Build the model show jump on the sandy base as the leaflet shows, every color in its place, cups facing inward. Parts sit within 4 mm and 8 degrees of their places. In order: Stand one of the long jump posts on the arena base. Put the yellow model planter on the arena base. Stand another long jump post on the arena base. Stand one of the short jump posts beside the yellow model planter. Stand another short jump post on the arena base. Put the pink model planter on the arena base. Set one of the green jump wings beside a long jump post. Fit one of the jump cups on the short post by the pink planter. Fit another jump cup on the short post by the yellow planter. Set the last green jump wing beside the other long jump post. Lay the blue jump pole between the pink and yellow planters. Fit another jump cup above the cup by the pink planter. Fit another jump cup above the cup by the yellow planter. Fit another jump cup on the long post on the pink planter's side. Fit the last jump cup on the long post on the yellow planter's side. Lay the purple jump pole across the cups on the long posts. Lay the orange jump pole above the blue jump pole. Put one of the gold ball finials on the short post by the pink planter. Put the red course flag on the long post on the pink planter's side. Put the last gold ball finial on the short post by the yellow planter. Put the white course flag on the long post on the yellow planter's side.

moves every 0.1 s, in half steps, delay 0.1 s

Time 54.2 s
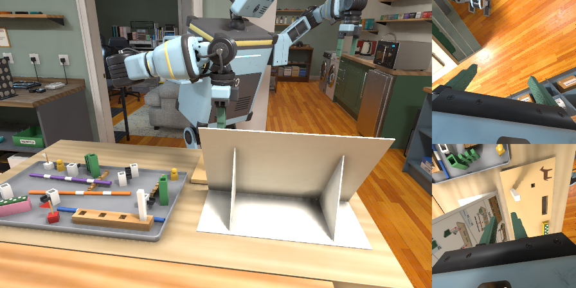C523 R506570440500600501512499599030e432531463 L650530582500600500579500562110e628489655

R397488419
R400498414
R408518410
R413538407
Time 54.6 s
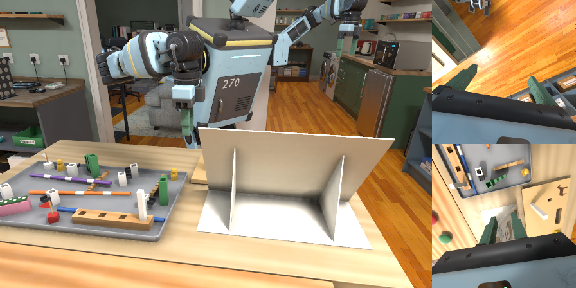C523 R483567423500600501512499599030e423531468 L650530582500600501579500562110e628489655

R421554408
R429562411e522504484
R440560421
R453554433
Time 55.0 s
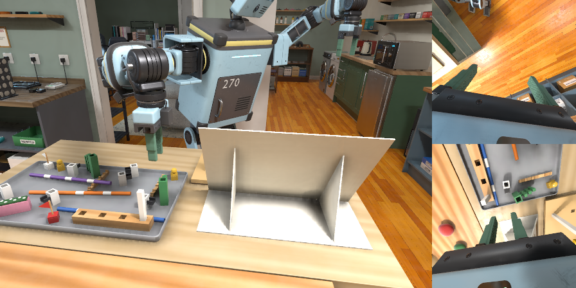C523 R463577401500600502512498599030e425533467 L650530582500600501579500562110e628489655

R474550458
R490544480
R500530494
R503516499
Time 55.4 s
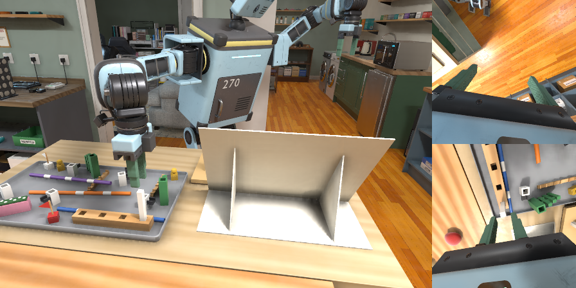C523 R456588392500600501512499599030e430535464 L650530582500600501579500562110e628489655

hold
hold
hold
hold
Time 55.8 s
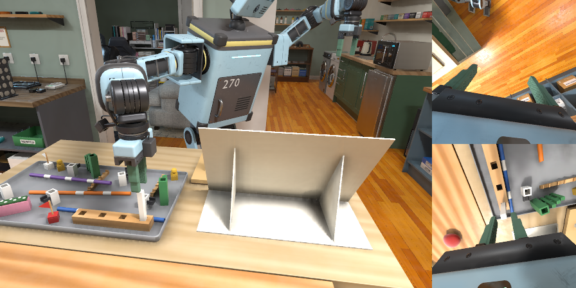C523 R457590392500600501512500599030e430536464 L650530582500600501579500562110e628489655

hold
R501514498
R501530496500502500500
R501546496
R501552498
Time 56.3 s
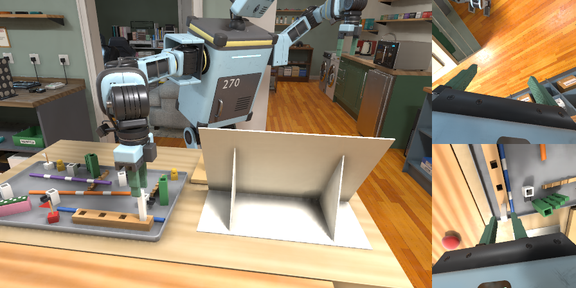C523 R457594391500600500513500599030e430537463 L650530582500600501579500562110e628489655

R500546500
R500534500
R500520500
R498510499
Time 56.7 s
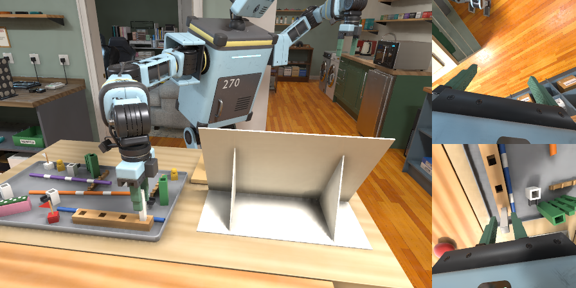C523 R457603391500600501513499599030e432540463 L650530582500600501579500562110e628489655

hold
hold
R500500500500500500470
hold
hold
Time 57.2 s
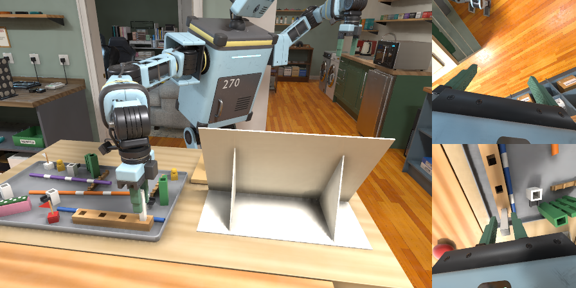C523 R457604391500600501513499599030e432540463 L650530582500600501579500562110e628489655

hold
R500500500
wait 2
R500482500
R500464500
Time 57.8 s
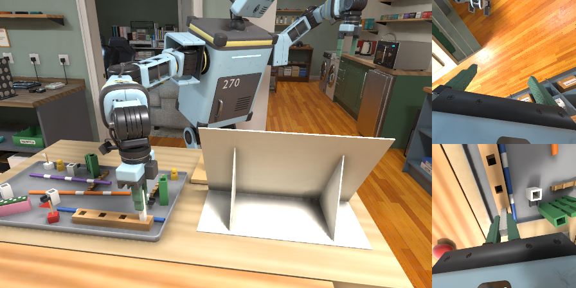C523 R457604391500600501513499599013e432540463 L650530582500600501579500562110e628489655

R503450505
R510442514
R521436537
R535436560
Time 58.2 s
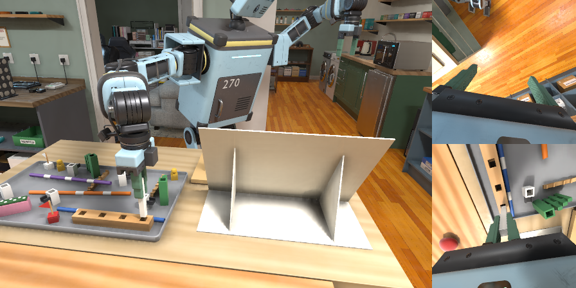C523 R458594392500600500513500599013e429537464 L650530582500600501579500562110e628489655

R543434580
R549434593
R551444604
R549460610
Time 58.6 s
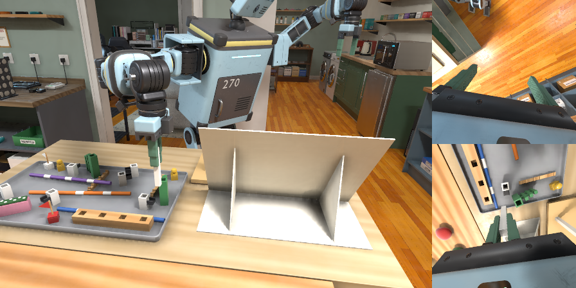C523 R466580408499600500513501599013e420534470 L650530582500600501579500562110e628489655

R548480615
R546496619
R548510622
R550520620
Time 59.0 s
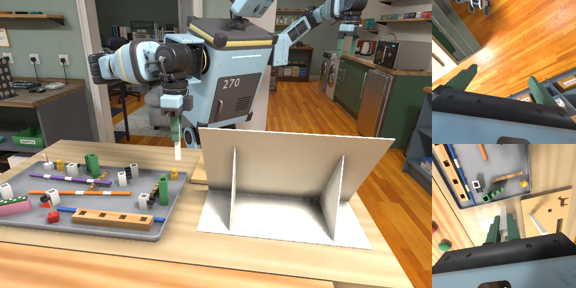C523 R476574432499600500513501599013e413532475 L650530582500600501579500562110e628489655

R556526616
R565528608503498499500e514500484
R577536598
R584546581
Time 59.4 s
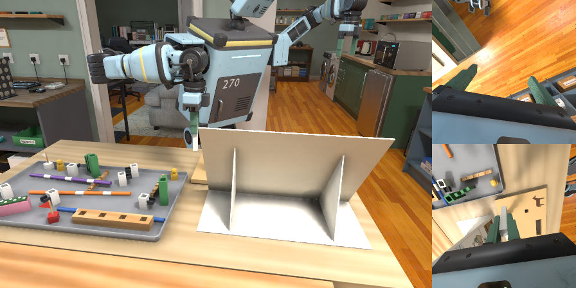C523 R487579457499600500513500599013e413532475 L650530582500600501579500562110e628489655

R579556560
R565556539
R540550520
R516542508
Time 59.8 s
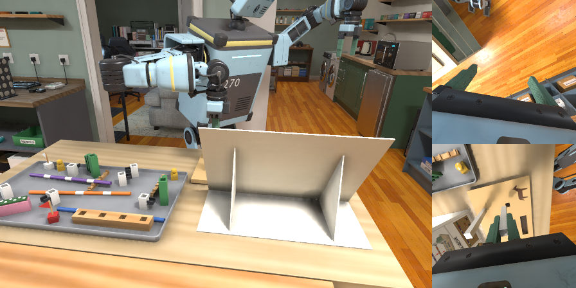C523 R501588470499600501512499599013e426537466 L650530582500600501579500562110e628489655

R502526501
R500514500
hold
hold
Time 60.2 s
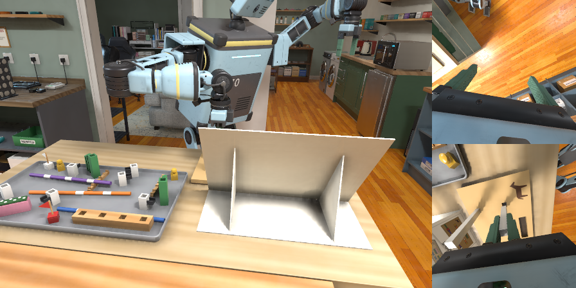C523 R505596472500600501513499599013e428539465 L650530582500600501579500562110e628489655

hold
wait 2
R497504501
R495508503
R494512504
